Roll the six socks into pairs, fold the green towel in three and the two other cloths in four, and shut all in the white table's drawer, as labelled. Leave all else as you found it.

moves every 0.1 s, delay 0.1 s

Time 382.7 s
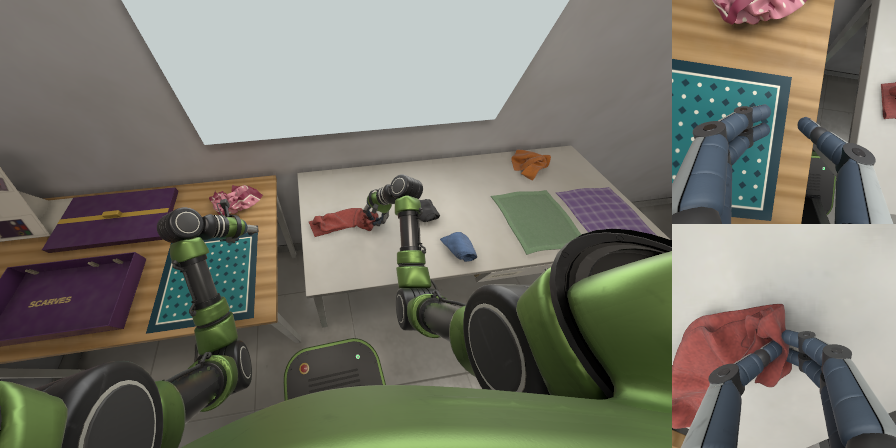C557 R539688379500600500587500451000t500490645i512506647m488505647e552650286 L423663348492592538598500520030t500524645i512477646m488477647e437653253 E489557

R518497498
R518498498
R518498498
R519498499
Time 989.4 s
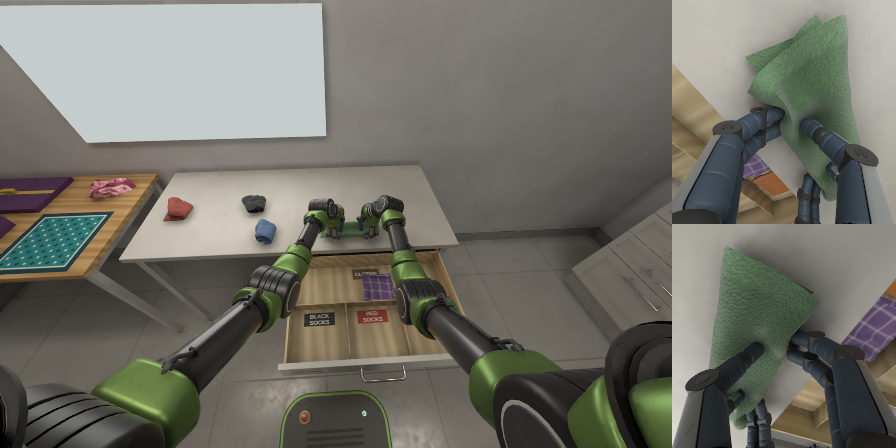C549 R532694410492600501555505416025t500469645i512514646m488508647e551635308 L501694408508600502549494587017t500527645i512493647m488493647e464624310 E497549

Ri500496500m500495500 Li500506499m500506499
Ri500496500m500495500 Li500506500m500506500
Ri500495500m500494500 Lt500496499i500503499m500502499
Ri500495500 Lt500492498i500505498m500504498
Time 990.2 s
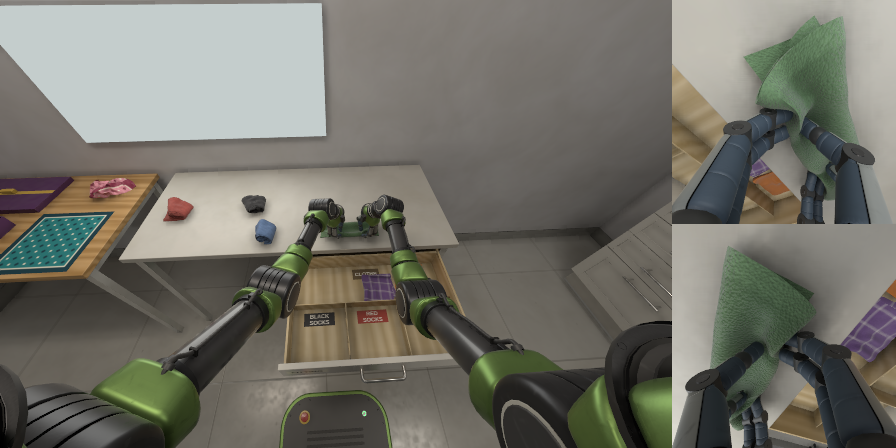C549 R532694410492600501555505416016t500469645i512504647m488501647e551635308 L501694409508600502549494587004t500522645i512501646m488501645e464624310 E497549

Rt500504500i500498499m500497499
Rt500508498i500497497m500495497
Rt500509498i500496497m500494497
hold
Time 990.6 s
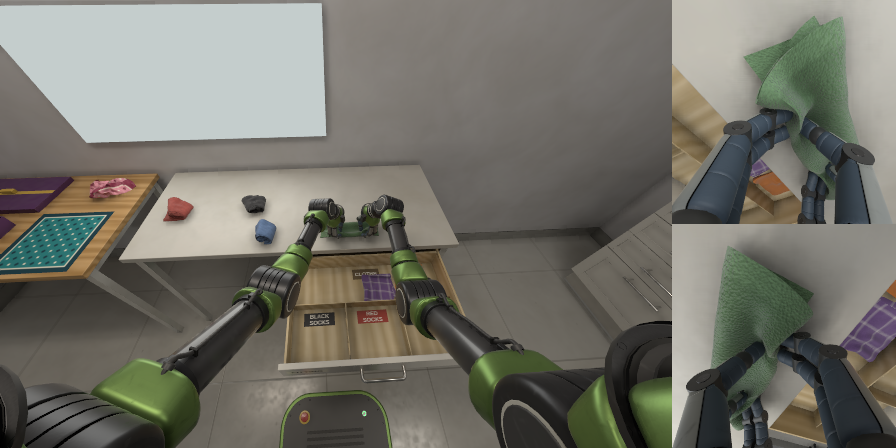C549 R532694410492600501555505416011t500471645i512501645m488498646e551635308 L501694408508600502549494587004t500522645i512501646m488501645e464624310 E497549

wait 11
R501501494 L498500494
R501501490 L498500490499500501500
R500501485 L498501485
R500500482 L498501482499501501500
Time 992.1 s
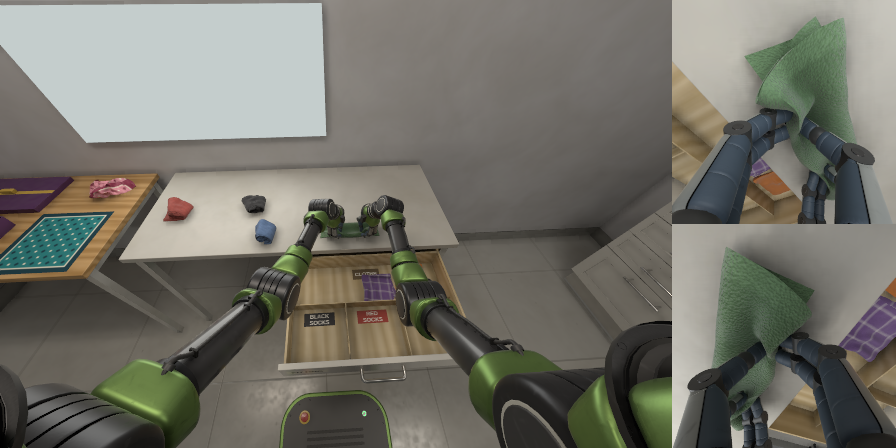C549 R532694408492600501555505416007t500473644i512499644m488496645e551636306 L501694407508600502549495587004t500522645i512501646m488501645e464627308 E497549

R500501480 L498501480
R500501480 L498501479500502500500
R500501480t500505499 L498501479
R500501480 L498500480
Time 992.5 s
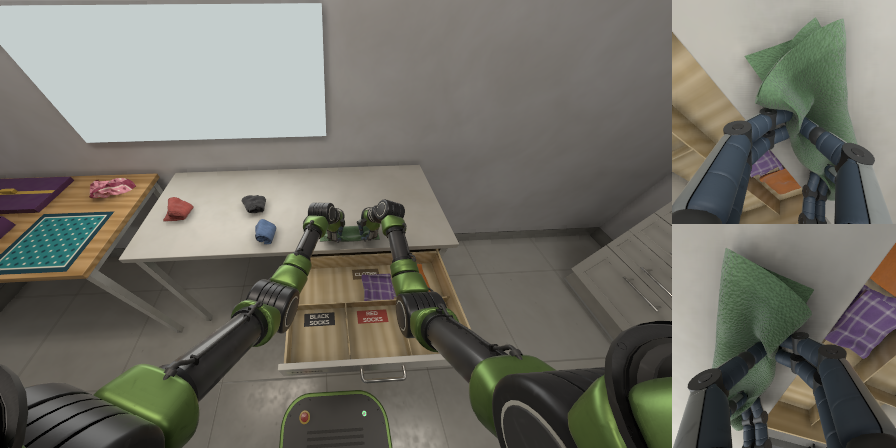C549 R532694404492600501555505416007t500473644i512499644m488496645e551640301 L501694402508600501550495587004t500522645i512501646m488501645e463631303 E497549

R500500480 L498500480499501500500
R500501479 L498501479499502501500
R500501479 L497501479
R500501479 L497500479
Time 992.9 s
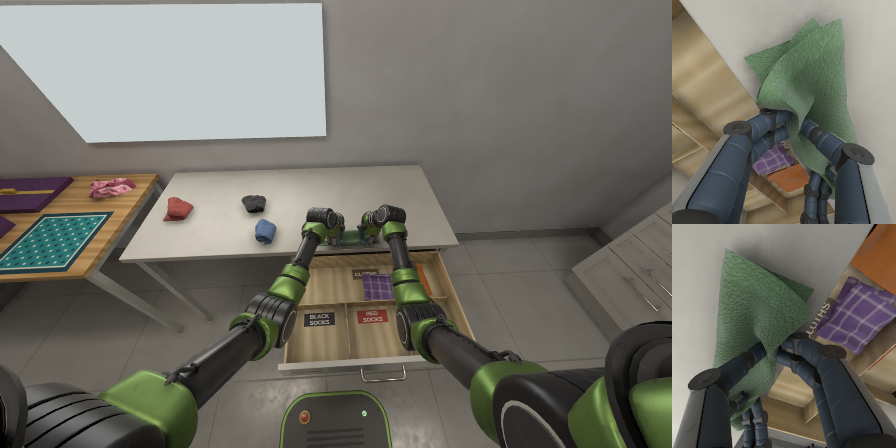C549 R531694397492600501555505416007t500474644i512499644m488496645e551645294 L500694395508600501551495586004t500522645i512501646m488501645e461638296 E497549

R500501479 L497500480499501500500
R500500480 L498500480
R500501484 L498501484499502500500
R500501488 L499501487
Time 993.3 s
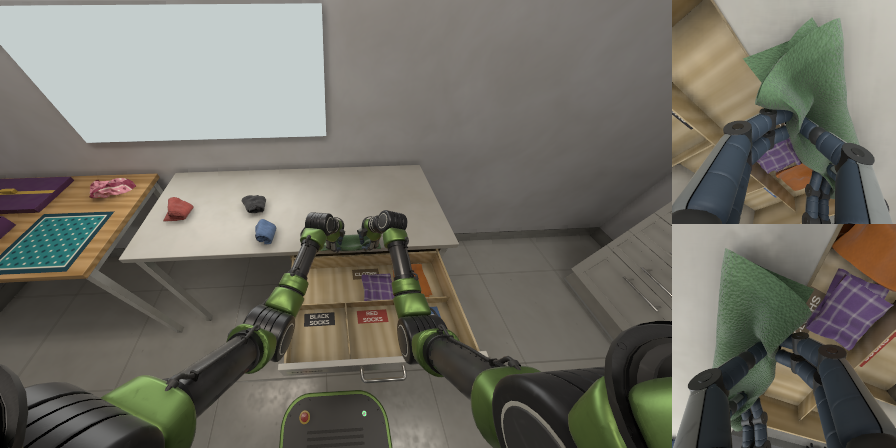C549 R531694391492600501555505416007t500474644i512499644m488496645e551647290 L500694390508600501552495585004t500522645i512501646m488501645e460641292 E497549

R500501492
L499501495
hold
hold
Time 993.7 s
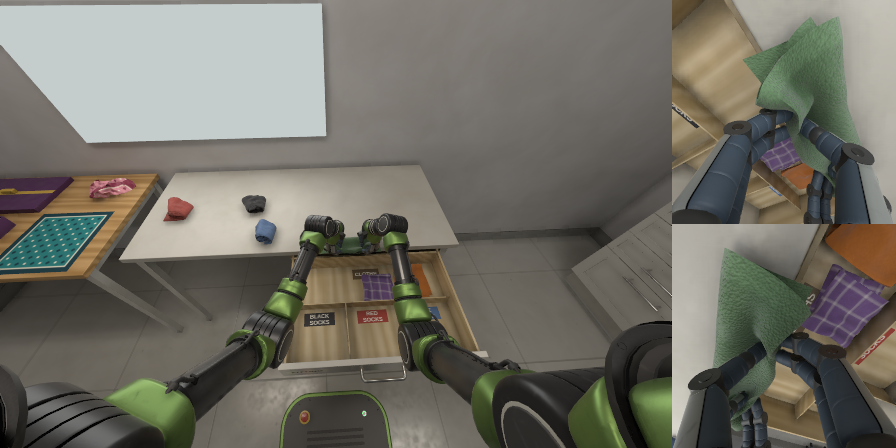C549 R531694389492600501554505416007t500474644i512499644m488496645e551648287 L500694387508600501554495584004t500522645i512501646m488501645e460643290 E497549

hold
R501500497 L499500497
R501500495 L499500495
R501501493 L499500494
R500501493 L499501493
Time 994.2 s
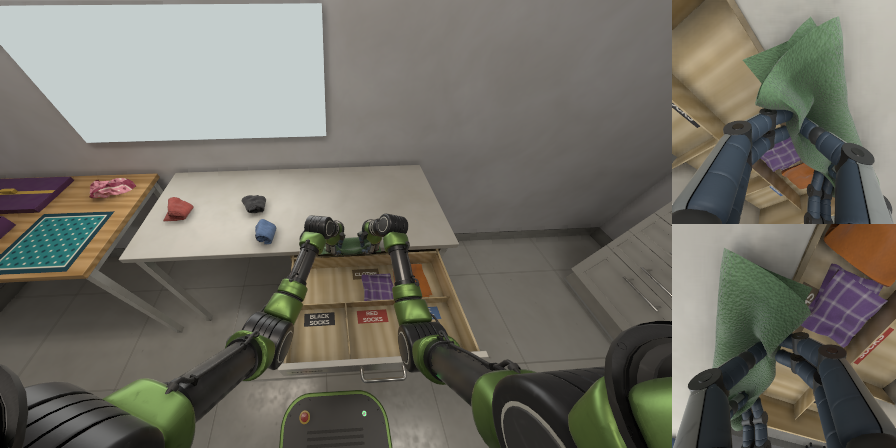C549 R531694388492600501555505416007t500474644i512499644m488496645e551648287 L500694387508600501554495584004t500522645i512501646m488501645e460643289 E497549

hold
R500500497
hold
hold
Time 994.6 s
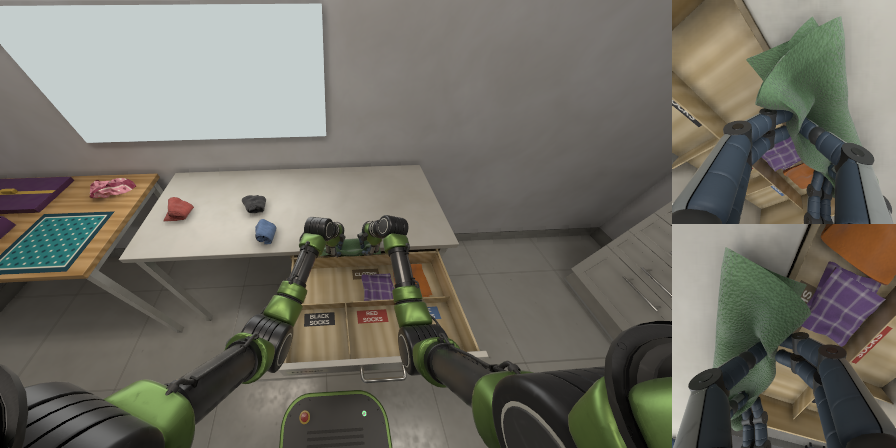C549 R531694387492600501555505416006t500474644i512499644m488497645e551649286 L500694385508600500554495584003t500522645i512501646m488501645e459644288 E497549

hold
R500499500i500499500m500498499 L498498499500499500500
R500497500500501500500t500501500i500508502m500508501 L498497500t500499500i500494501m500493502
R501496501t500494501i500525503m500519502 L498496500501498500500t500508501i500476502m500476503
R501496501501502500500t500489501i500530502m500532502 L499496501t500515501i500472501m500470502
R500497502t500488501m500533501 L499497501502499499500t500516501i500470500
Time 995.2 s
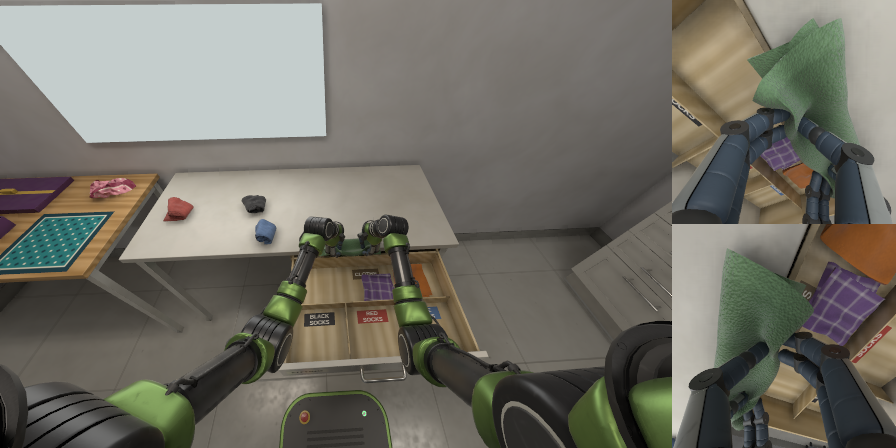C549 R531694387492600501554505416013t500474644i512506646m488503646e551649286 L500694386508600501553495585011t500523645i512495647m488495646e459644288 E497549

R499499501502501501500t500490501i500519500 L500498501502499499500t500513500i500480499m500480499
R499499501502501502500t500493500 L499499500502499499500t500509499
R500500501502501502500t500495500 L500500500502498499500
R500500501503501502500 L500500500502498498500t500501500
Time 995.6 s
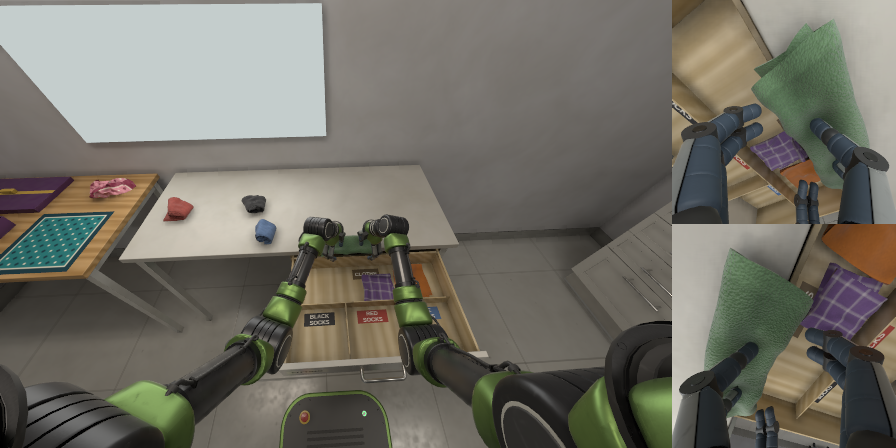C549 R531693388492600503553507415055t500462646i512533647m488534647e551649285 L500693386509600503552493585055t500539645i512466647m488467647e459644287 E497549

R500500501503501502500t500499500 L500500500503498498500t500497500
R500500501503501502500 L499500500504499498500
R500500501503502502500t500501500 L499500500504499498500t500497500
R500501501504502502500t500503500 L499500501504499498500
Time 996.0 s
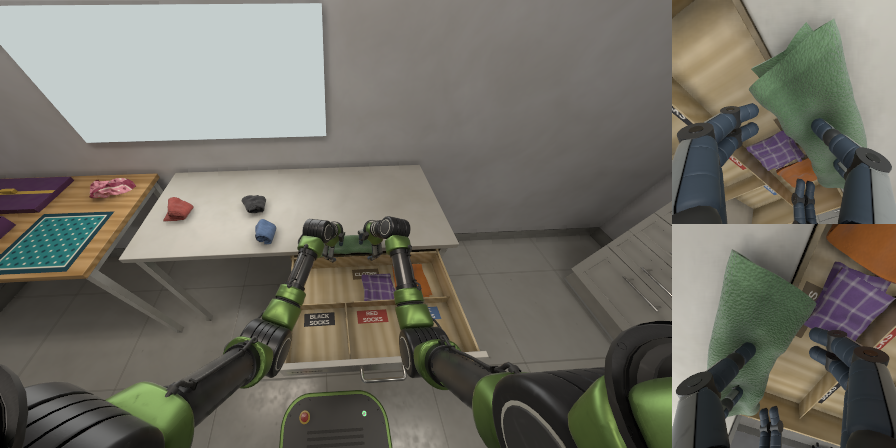C549 R531694388489599506552510415059t500459645i512536647m488536647e552650284 L500694386511599506550490586057t500539645i512464646m488464646e458645286 E497549

R500501500505502502500 L499501501504499498500
R500501500505501503500 L499501500505499497500
R501500501505501503500 L499501500505498497500
R501500501505501503500t500501500 L499500500506498497500
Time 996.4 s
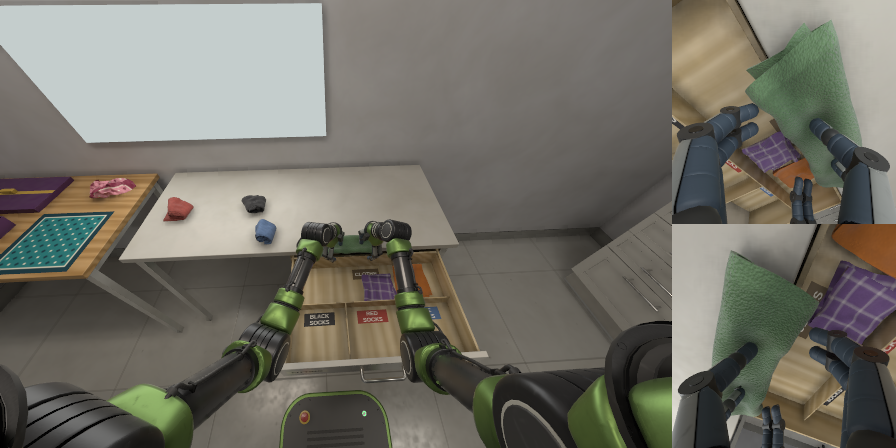C549 R531694389487599511550516415057t500462645i512536647m488536647e552651282 L500694387513599511548484586056t500537645i512464646m488464646e458646283 E497549

R500501501505501503500 L499501500506498497500
R500501500504501502500
hold
hold
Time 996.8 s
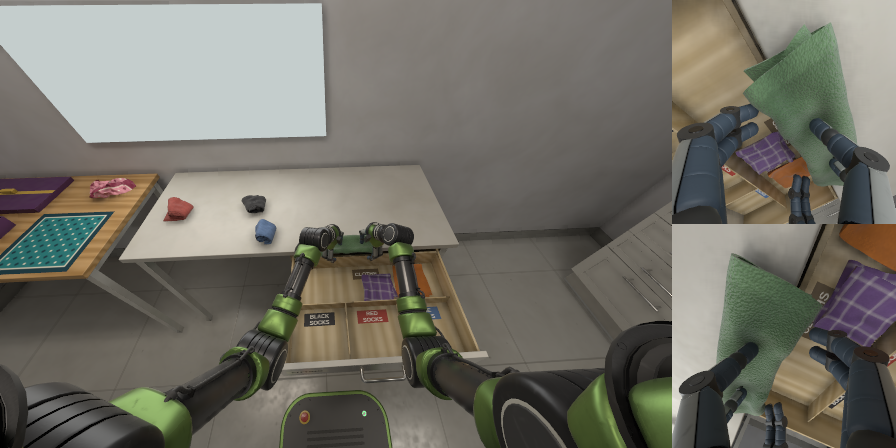C549 R532694390484597516548522415056t500463645i512536647m488536647e553652280 L499694388516597517546477586056t500537645i512464646m488464646e456648280 E497549

hold
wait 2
R500499498t500495500i500505500m500505500 Lt500505500i500495500m500495500
R500499498501500500500 L499500498
R500501497502500501500 L499501497502500498500
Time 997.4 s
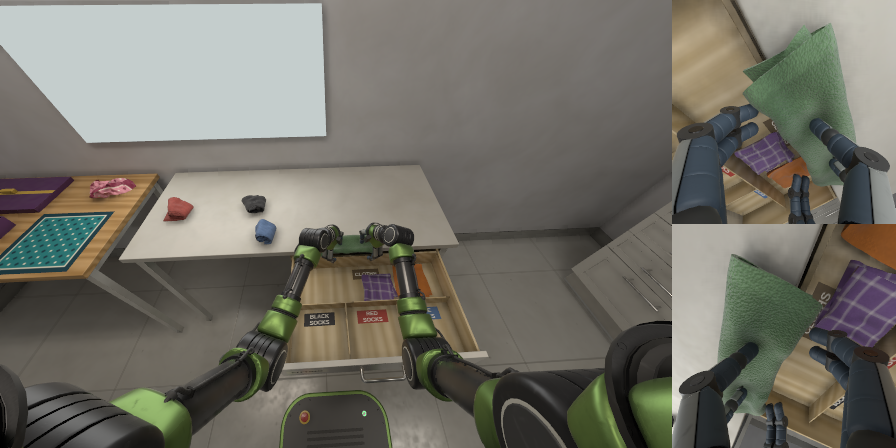C549 R532694390483597517548523415057t500462645i512536647m488536647e553652279 L499694388516597518546477586057t500538645i512464646m488463646e456648280 E497549

R501502496505501503500 L498502496505500497500
R501504495507502504500 L498503495508499496500
R500505495509503505500 L498504496510499495500
R499505496511504506500 L499505496511498494500
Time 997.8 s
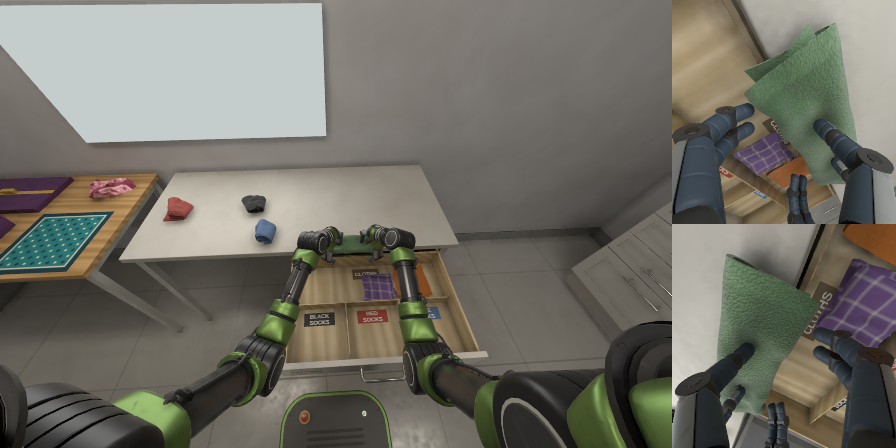C549 R532695389481596522546529416065t500458645i512540647m488540647e553653274 L499695387519595523545471585065t500542645i512460646m488460646e455650275 E497549

R499505497511504506500 L500505498511498493500
R499505497511504506500 L501506498511498494500
R499505498511504506500 L501506498511499494500
R498505498509503505500 L500504498510499495500
